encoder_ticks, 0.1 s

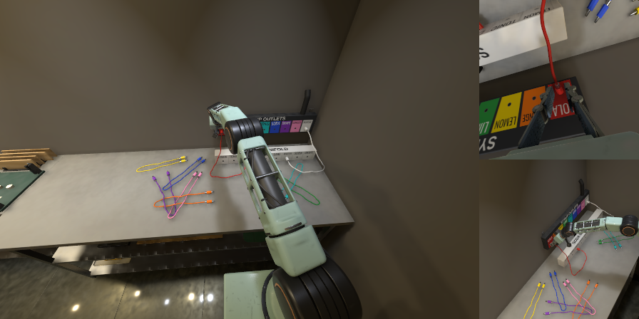R joints -16 67 1 43 -19 35 28, 857 186 184, 60 -1 -80, 1 100 0, 27. Torso joints 415. Base. Head -4 44. Camera 2 129 756, 72 -5 -69, -7 -100 0
1869,2812,2056,2541,1835,2447,2371,27,415,0,0,2048,2003,2548

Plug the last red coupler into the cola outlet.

1868,2807,2055,2551,1834,2444,2374,31,415,0,0,2048,2005,2550
